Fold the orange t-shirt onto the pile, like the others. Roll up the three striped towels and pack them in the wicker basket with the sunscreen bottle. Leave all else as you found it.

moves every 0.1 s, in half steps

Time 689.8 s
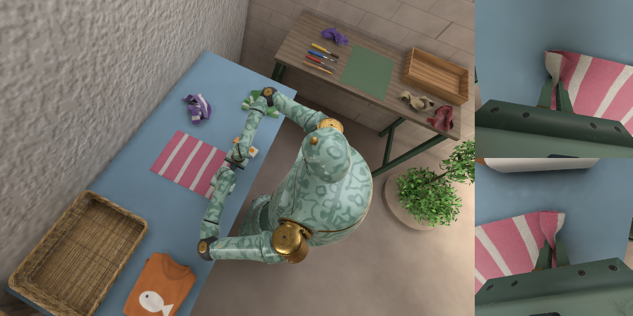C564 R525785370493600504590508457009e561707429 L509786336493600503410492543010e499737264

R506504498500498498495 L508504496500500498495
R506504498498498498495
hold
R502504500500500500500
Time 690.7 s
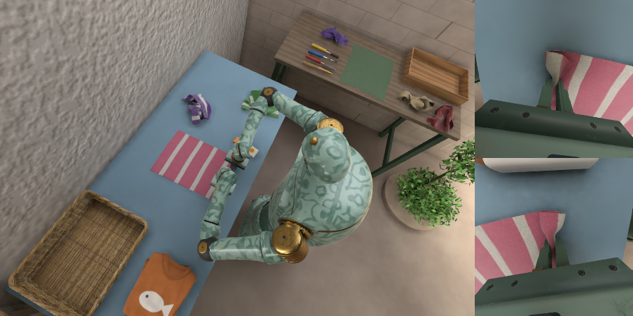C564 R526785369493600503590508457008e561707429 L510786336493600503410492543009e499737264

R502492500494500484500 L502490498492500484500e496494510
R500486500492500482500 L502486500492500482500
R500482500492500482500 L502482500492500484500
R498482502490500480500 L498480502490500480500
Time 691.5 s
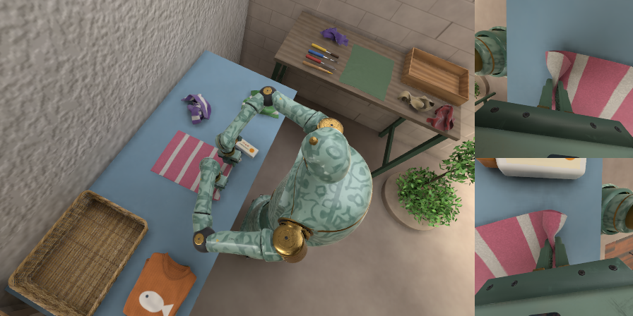C564 R524778370527595487586470459007e559704427 L509779337527595487414530541008e495729271

R488494504488500474500 L490494506488500474500
R488498506488500474500 L488498506486500474500
R490498506488500476500 L488496506488498476500
R494498502492500484500 L492498504494498486500
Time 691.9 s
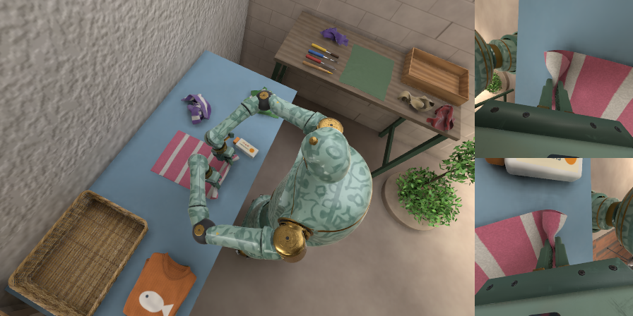C564 R522778372544587479579451463007e555707422 L506778338545587479421549537008e494726278

L498500500498500496500
hold
hold
hold
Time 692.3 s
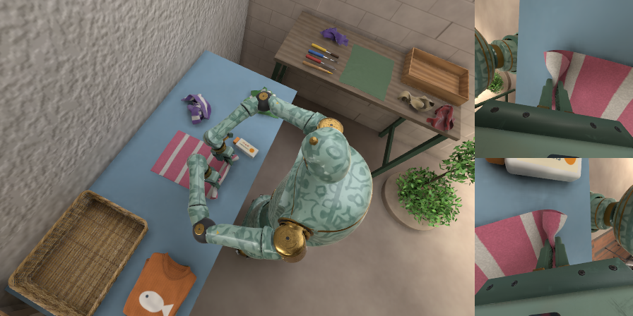C564 R522778371545587479578450463007e554707421 L506778338545587479422550537008e494726279

R494502504498500494500 L496500502498500494500
R488502506496500490500 L490502504494500490500
R488504506494500490500 L488504506494500490500
R488504506494500490500 L488504506496500490500
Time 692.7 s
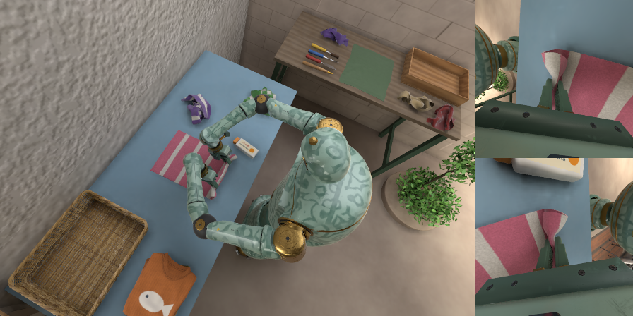C564 R519779373551583476575444465007e553708418 L503779339551583476425556535008e494725283

R488502506494500488500 L488502506494500488500
R488504506496500488500 L486502506494500490500
R486506506496500490500 L486506506496500492500
R486508506496500492500 L488510506496500492500
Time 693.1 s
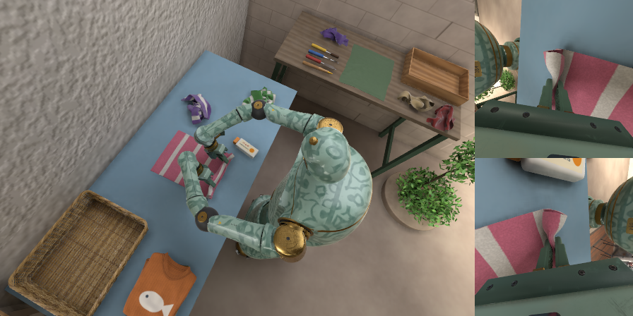C564 R516780374557577473570437467007e549711412 L500780341557578473430563533008e496724289

R486510506496500492500 L488512506496500492500
R488510506496500492500e492526464 L488510506496500492500
R494506504
hold
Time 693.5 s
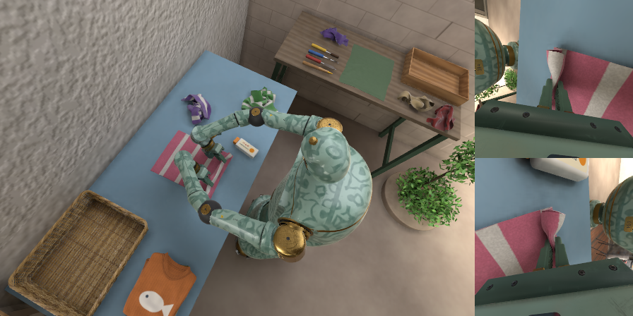C564 R514781375561574471567433468007e547715405 L498782342561574472433567532008e499724296

hold
L500500500
R502500500 L500500500
hold
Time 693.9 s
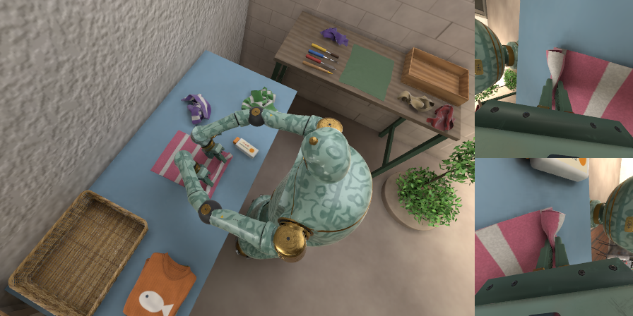C564 R514782375560574471567433468007e547715405 L498782342560574472433567532008e499724296

hold
R504500498506500508500 L502500498504500510500
R504502498510500518500e526500546 L504500498508500518500
R506498498510500524500 L506498498512500522500
